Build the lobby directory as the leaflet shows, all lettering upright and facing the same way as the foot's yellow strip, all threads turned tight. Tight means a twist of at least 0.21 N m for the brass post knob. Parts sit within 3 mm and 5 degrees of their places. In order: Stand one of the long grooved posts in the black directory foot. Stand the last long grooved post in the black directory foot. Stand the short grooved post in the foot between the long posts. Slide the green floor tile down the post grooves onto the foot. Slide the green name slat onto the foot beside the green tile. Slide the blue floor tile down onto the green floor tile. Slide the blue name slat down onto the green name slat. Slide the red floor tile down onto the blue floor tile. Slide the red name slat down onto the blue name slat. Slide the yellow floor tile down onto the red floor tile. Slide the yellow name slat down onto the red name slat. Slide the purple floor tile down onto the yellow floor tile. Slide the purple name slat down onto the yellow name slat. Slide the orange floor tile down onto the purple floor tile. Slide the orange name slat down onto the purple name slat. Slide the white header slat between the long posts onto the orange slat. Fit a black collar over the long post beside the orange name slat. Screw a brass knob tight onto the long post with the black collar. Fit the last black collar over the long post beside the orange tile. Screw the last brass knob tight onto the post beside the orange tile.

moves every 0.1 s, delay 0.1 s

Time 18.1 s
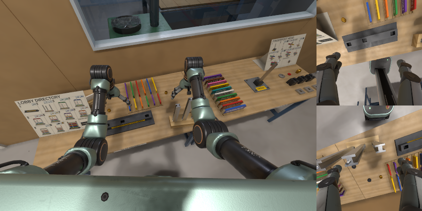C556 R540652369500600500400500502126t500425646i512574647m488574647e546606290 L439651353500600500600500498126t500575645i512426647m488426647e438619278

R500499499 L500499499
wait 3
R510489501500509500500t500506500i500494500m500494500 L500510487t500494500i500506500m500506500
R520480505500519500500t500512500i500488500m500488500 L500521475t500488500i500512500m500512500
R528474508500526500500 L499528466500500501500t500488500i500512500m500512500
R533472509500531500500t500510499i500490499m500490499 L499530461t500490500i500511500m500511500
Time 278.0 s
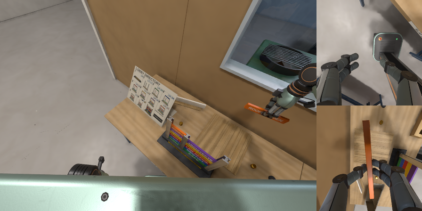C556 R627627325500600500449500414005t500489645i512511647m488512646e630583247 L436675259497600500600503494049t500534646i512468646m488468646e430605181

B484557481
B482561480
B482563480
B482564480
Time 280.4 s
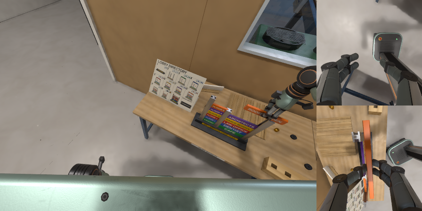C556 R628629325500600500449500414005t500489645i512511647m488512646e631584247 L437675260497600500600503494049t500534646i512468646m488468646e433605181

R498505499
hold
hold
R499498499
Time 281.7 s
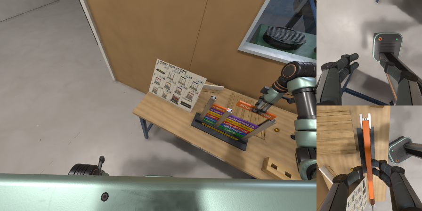C556 R626636336497600495449494415005t500488645i512511646m488512646e616598263 L437675259497600500600503494049t500534646i512468646m488468646e433605180

R499503498
R498505499
R498507500
R499505500
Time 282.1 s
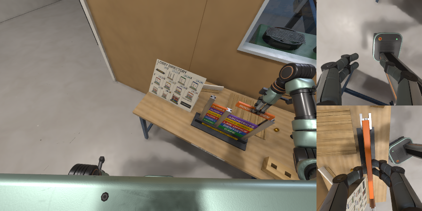C556 R626639337497600495449494414005t500488645i512511646m488512646e615599264 L437675260497600500600503494049t500534646i512468646m488468646e433605181

hold
R499498498
hold
hold
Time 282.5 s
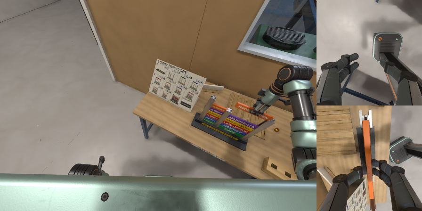C556 R626640337497600495449494414005t500488645i512511646m488511646e615600263 L437675259497600500600503494049t500534646i512468646m488468646e433605181

R501511498
R502523498
R500524498
R499519499
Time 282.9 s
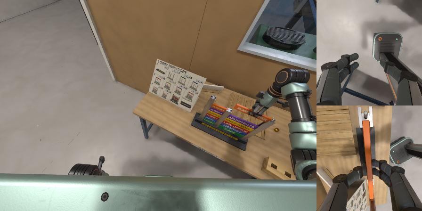C556 R627646336497600495449494414005t500488645i512511646m488511646e614601263 L437675259497600500600503494049t500534646i512468646m488468646e433605181

R499513499
R499509499
R499505499
hold
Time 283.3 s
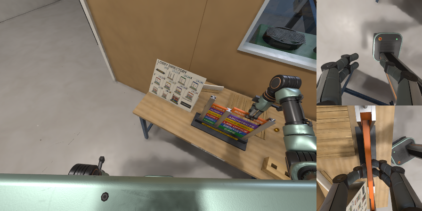C556 R627652336497600495449494414005t500488645i512511646m488511646e612604262 L437675259497600500600503494049t500534646i512468646m488468646e433605181

hold
hold
R499507499
R498515499
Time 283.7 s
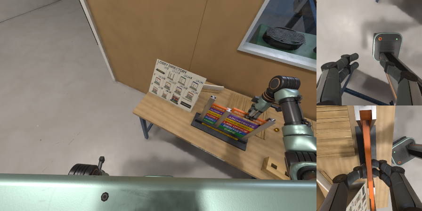C556 R627653336497600495449494414005t500488645i512511646m488511646e612604262 L437675259497600500600503494049t500534646i512468646m488468646e433605181

R498515499
R499510500
R499505499
hold
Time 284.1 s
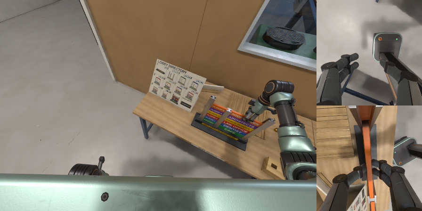C556 R626660336497600495449494414005t500488645i512511646m488512646e610606262 L437675259497600500600503494049t500534646i512468646m488468646e433605181

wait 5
R500499499t500518491i500482491m500485493
Rt500507497i500493497m500494498
R500498500t500499500i500501500m500501500
R499495499t500498500i500502500m500502500
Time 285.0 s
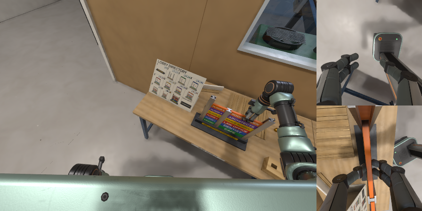C556 R627660336497600495449494414007t500487645i512511646m488512646e610606262 L437675259497600500600503494049t500534646i512468646m488468646e433605181

R497483496t500497500i500503500m500503500
R494472490t500496500i500503500m500504500
R485478472t500491500i500508500m500508500
R476489457500502500500t500493500m500506500
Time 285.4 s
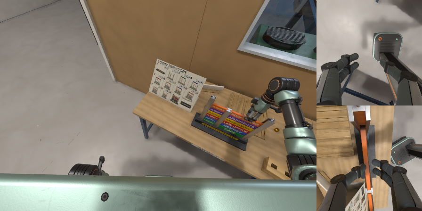C556 R625654334497600495449494414013t500484646i512514646m488515646e612604259 L437675259497600500600503494049t500534646i512468646m488468646e433605181

R479495461500512500500
R487497475500523501500m500502500
R495498488500530501500
R500498496500534500500
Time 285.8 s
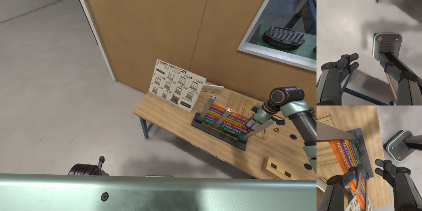C556 R617651320497600496430495429026t500478646i512521647m488521646e622598244 L437675260497600500600503494049t500534646i512468646m488468646e433605182

R502498499500534500500
R502498499500534500500
R501498498500533500500
R501498497500533500500
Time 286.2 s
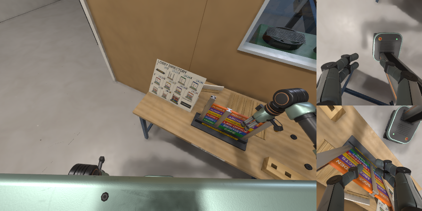C556 R618650319496600498404495473026t500478646i512521647m488521646e626593240 L437675259497600500600503494049t500534646i512468646m488468646e433605181

R502498498500534499500
R502498498500534499500
R502498498500533499500
R501497498500533499500
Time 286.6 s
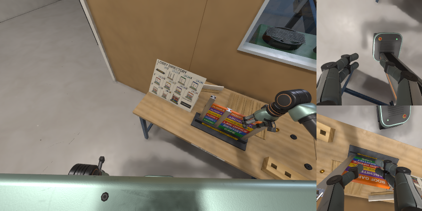C556 R620650318496600500403496524026t500478646i512521647m488521646e628590239 L437675260497600500600503494049t500534646i512468646m488468646e433605181

R501497498500534500500
R501498499500534500500
R502498499500533499500
R502498498500534499500
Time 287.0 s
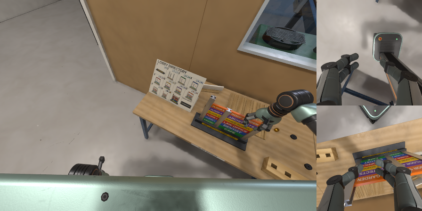C556 R621649318498600502427497569026t500478646i512521647m488521646e630587238 L437675260497600500600503494049t500534646i512468646m488468646e433605181

R501498498499533500500
R501498498499534500500
R502497499500533500500
R502497498500533500500
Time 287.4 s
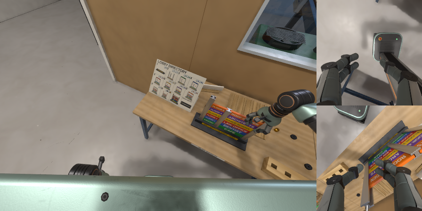C556 R622649317499600501464498593026t500478646i512521647m488521646e631585238 L437675260497600500600503494049t500534646i512468646m488468646e433605181

R501498498499534500500
R501498498499534500500
R502498499499533500500
R502498499499532500500
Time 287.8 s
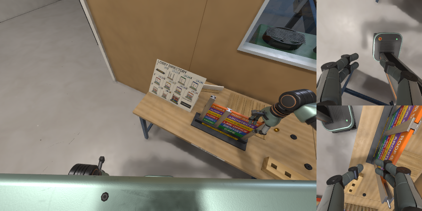C556 R623648317500600501521500598026t500478646i512521647m488521646e631584238 L437675260497600500600503494049t500534646i512468646m488468646e433605181

R501498499500529500500
R500498498500523499500
R500498498500513500500
R499498499500505500500
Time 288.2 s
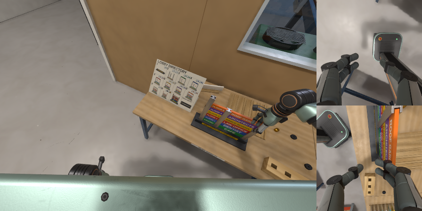C556 R624648316500600500556500583026t500478646i512521647m488521646e632583238 L437675260497600500600503494049t500534646i512468646m488468646e433605181

hold
R499499500
B501499500
B505497504
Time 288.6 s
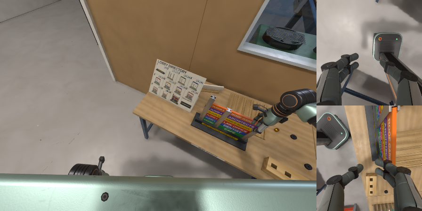C556 R624648316500600500558500582026t500478646i512521647m488521646e632582238 L437675260497600500600503494049t500534646i512468646m488468646e433605181

B513493511
B524489519
B534484527
B542480533
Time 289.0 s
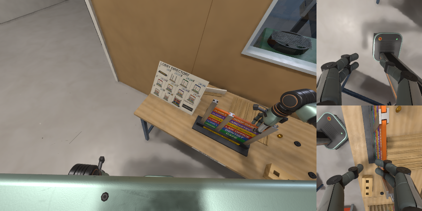C556 R624647317500600501558499582026t500478646i512521647m488521646e633583240 L437675261497600501600503494049t500534646i512468646m488468646e434605184

B548478538
B555475543
B557474545
B560473547
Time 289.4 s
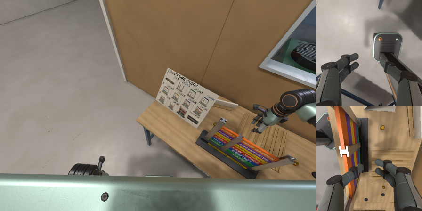C556 R624648316500600500558500582026t500478646i512521647m488521646e630583232 L437675260497600500600503494049t500534646i512468646m488468646e430605179

B561473548
B559474547
B556475545
B549478540
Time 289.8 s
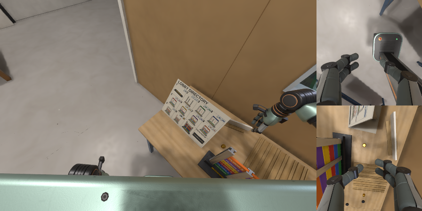C556 R623648316500600500558500582026t500478646i512521647m488521646e630582232 L436675259497600500600503494049t500534646i512468646m488468646e430605179

B545480536
B536483529
B528487522
B517492514
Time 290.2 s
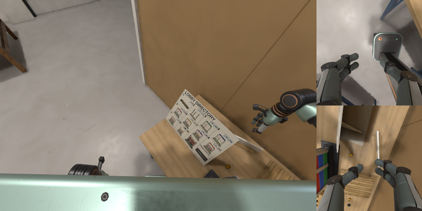C557 R623648316500600500558500582026t500478646i512521647m488521646e631582234 L437675259497600500600503494049t500534646i512468646m488468646e431605179

B508496507
hold
hold
hold
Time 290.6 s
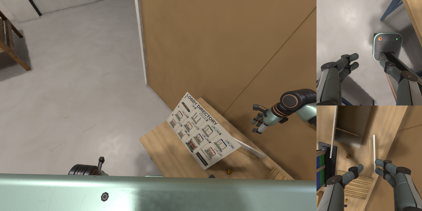C556 R623648316500600500558500582026t500478646i512521647m488521646e632582236 L437675259497600500600503494049t500534646i512468646m488468646e432604180

hold
hold
hold
hold
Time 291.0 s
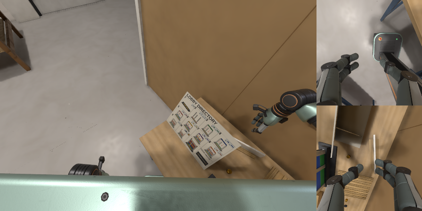C556 R624648316500600500558500582026t500478646i512521647m488521646e632583237 L437675259497600500600503494049t500534646i512468646m488468646e433605181

hold
R501514500
R505531503
R507544505
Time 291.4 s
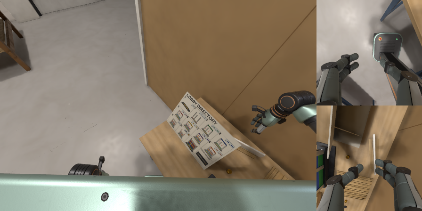C556 R624650317500600500558500582026t500478646i512521647m488521646e630586238 L437675260497600500600503494049t500534646i512468646m488468646e433605181

R509552505
R509554505
R508555505
R508554505
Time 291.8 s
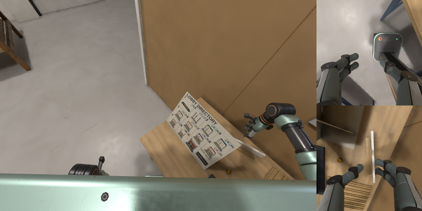C556 R628672319499600499558501582026t500477646i512521647m488521646e618603241 L437675259497600500600503494049t500534646i512468646m488468646e433605181

R509551505
R507540504
R505528503
R503513501
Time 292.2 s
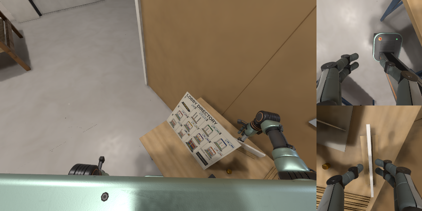C556 R632695321499600499558501582026t500477646i512521647m488521646e607612249 L437675259497600500600503494049t500534646i512468646m488468646e433605181

hold
hold
R499499499
hold
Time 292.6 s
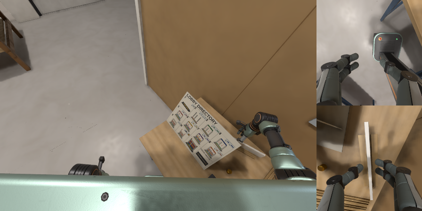C556 R633698321500600500558500582026t500477646i512521647m488521646e606613251 L437675260497600500600503494049t500534646i512468646m488468646e433605181

hold
R509505492
R518513485t500503500i500497500m500497500
R520521484t500506498i500496499m500497499
R517525487t500503500i500498500m500498500
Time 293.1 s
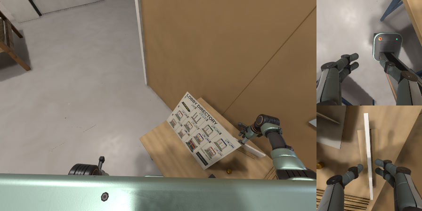C556 R637701318500600500558500582026t500478646i512521647m488521646e607612251 L437675259497600500600503494049t500534646i512468646m488468646e433605181

R510523492t500506498i500496499m500496499
R502517497t500499501i500500501m500499501
R500509499
R499502500m500501501
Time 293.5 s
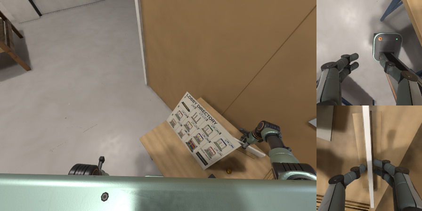C556 R641711314500600500558500582017t500483644i512517646m488517646e604612257 L437675260497600500600503494049t500534646i512468646m488468646e433605181

hold
hold
hold
hold
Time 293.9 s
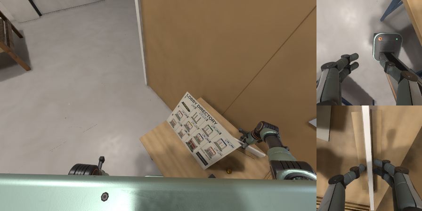C556 R641712315500600500558500582020t500481646i512519647m488518647e604612258 L437675260497600500600503494049t500534646i512468646m488468646e433605181

R500499500t500505500i500495500m500495500
R500500500i500494500
Rt500505500i500494500m500495500
Rt500505500i500494500m500494500
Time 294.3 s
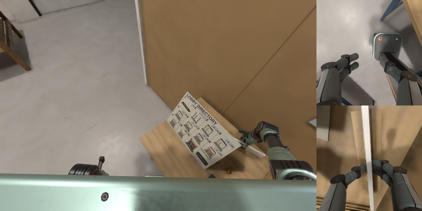C556 R642712315500600500558500582014t500484646i512516647m488515647e604612258 L437675259497600500600503494049t500534646i512468646m488468646e433605181

R500498500t500505500i500494500m500494500
Rt500501499i500498499m500499499
Rt500510495i500492496m500493496
R499497499t500519490i500485493m500486493
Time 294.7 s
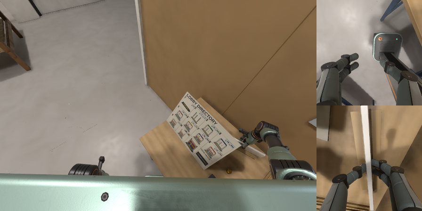C556 R642712315500600500558500582009t500486646i512512648m488512647e604612258 L437675260497600500600503494049t500534646i512468646m488468646e433605181

R499487500t500526486i500480490m500481491
R500475500500499500500t500524487
R503467500500497500500
R503464501500493500500
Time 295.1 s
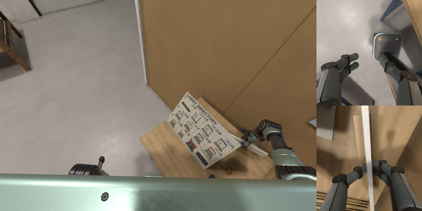C556 R642705315500600500557500582006t500488645i512511647m488512646e606612254 L437675259497600500600503494049t500534646i512468646m488468646e433605181

R490475507500482500500
R476489512500472500500
R468496515500467500500
R469496515500467500500
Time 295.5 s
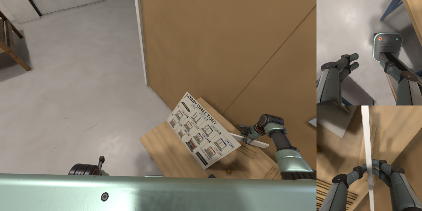C556 R636697319500600500529500596006t500488645i512511647m488512646e608611249 L437675260497600500600503494049t500534646i512468646m488468646e433605181

R468496515500467500500
R469496514500466500500
R470496514500466500500
R471495514500467500500
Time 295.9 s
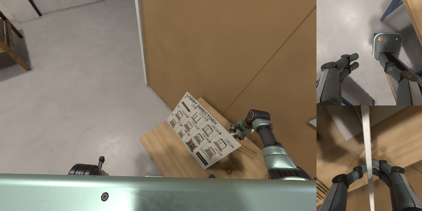C556 R623696325500600500478500598006t500488645i512511647m488512646e602615251 L437675259497600500600503494049t500534646i512468646m488468646e433605181

R474491513500467500500
R482483511500467500500
R495470508500467500500
R508458504500468500500
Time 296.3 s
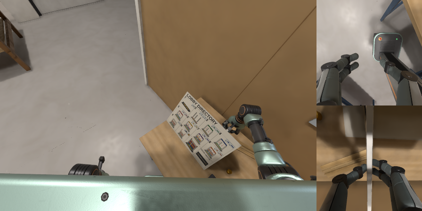C556 R614691331500600500433500574006t500488645i512512647m488510646e597618254 L437675259497600500600503494049t500534646i512468646m488468646e433605181

R518450500500471500500i500478489
R524446498499473500500
R527444498499474501500
R527444499500474501500
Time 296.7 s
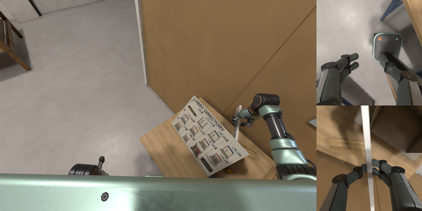C556 R622669332500600500408500539006t500488645i512511646m488511646e607611253 L437675259497600500600503494049t500534646i512468646m488468646e433605181

R525445499500475500500
R525443499500474500500
R525445498500475500500
R525446498500476500500
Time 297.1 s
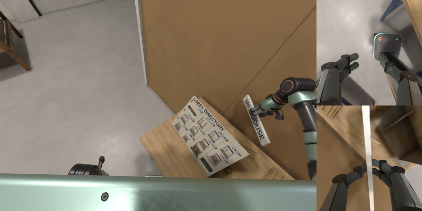C556 R634645332500600500400500501006t500488645i512511646m488511646e620598253 L437675259497600500600503494049t500534646i512468646m488468646e433605181

R521453498500479500500
R516462498500483500500
R508479499500490500500
R502491500
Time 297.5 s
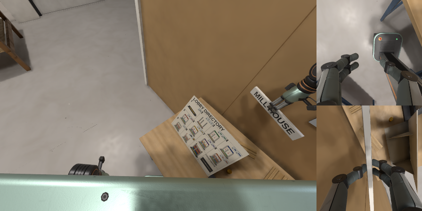C556 R642627331499600500404500472006t500488645i512511646m488511646e627586255 L437675260497600500600503494049t500534646i512468646m488468646e433605181

R498498499
hold
hold
R499498499500500499500 B497501501
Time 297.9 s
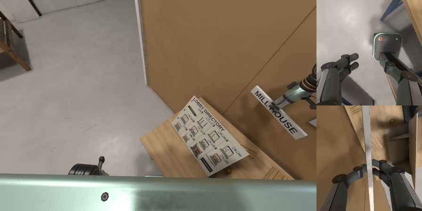C556 R643627331499600500404499471006t500488645i512511646m488511646e628586255 L437675259497600500600503494049t500534646i512468646m488468646e433605181

B491502503
B484503504
B478504506
B471505508
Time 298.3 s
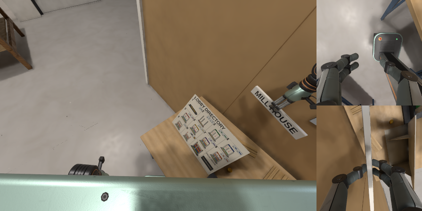C557 R643627331500600500404500471006t500488645i512511646m488511646e628586254 L437675259497600500600503494049t500534646i512468646m488468646e432605181

B465506509
B461507511
B455508513
B450509514
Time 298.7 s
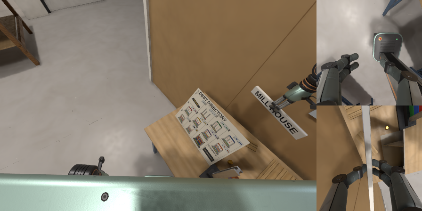C556 R643627331500600500404500471006t500488645i512511646m488511646e628585256 L437675259497600500600503494049t500534646i512468646m488468646e433605183

B445510515
B442510516
B437511517
B435511518
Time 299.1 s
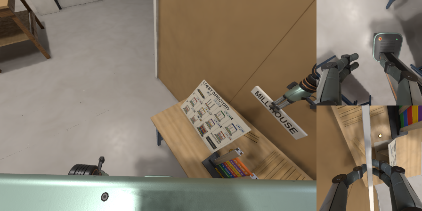C556 R643627331500600500404500471006t500488645i512511646m488511646e629586257 L437675259497600500600503494049t500534646i512468646m488468646e433605184

Ri500480491 B432512519
B431512519
B429512520
B429512520
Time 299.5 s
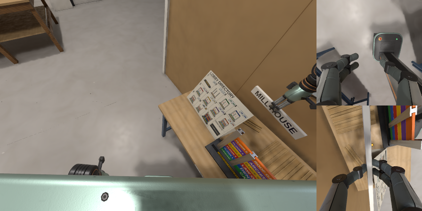C556 R643627331500600500404500471006t500488645i512511647m488511646e629586258 L437675259497600500600503494049t500534646i512468646m488468646e433605185

B429512520
B429512519
B430512519
B434512518
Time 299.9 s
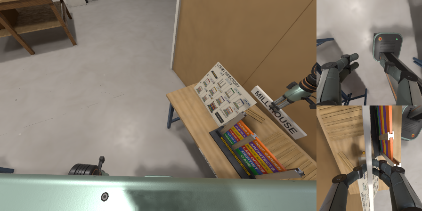C556 R643627331500600500404500471006t500488645i512511647m488511646e629586258 L437675260497600500600503494049t500534646i512468646m488468646e433605185

B434512519
B439510517
B441510516
B446510515
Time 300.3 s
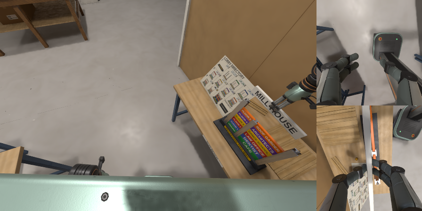C556 R643626331500600500404500471006t500488645i512511647m488511646e628586256 L437675260497600500600503494049t500534646i512468646m488468646e433605181

B450509514
B455508513
B460507512
B466506509
